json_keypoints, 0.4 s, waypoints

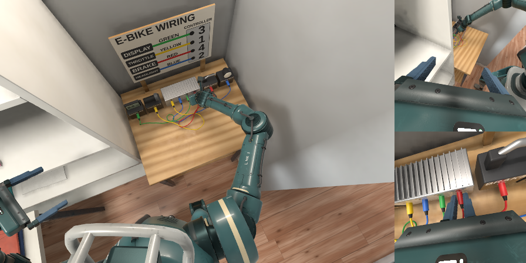R 639 -346 869, 58 1 -82, 0 -100 -1, 15. L 336 212 1252, 34 -75 -56, -94 -33 -13, 110. Base. Camera 159 -171 1836, 29 -10 -95, -37 -93 -1
{"right": {"points": [570.0, -346.4, 967.2, 639.3, -328.2, 869.4, 639.4, -363.0, 869.2]}, "left": {"points": [295.4, 302.4, 1319.4, 275.5, 190.8, 1243.5, 397.1, 233.6, 1260.0]}, "base": [0.0, 0.0, 0.000]}

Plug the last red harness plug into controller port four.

{"right": {"points": [565.8, -345.8, 973.2, 635.2, -320.0, 875.5, 635.3, -370.3, 875.2]}, "left": {"points": [295.0, 302.5, 1319.4, 275.1, 190.9, 1243.5, 396.8, 233.7, 1260.0]}}
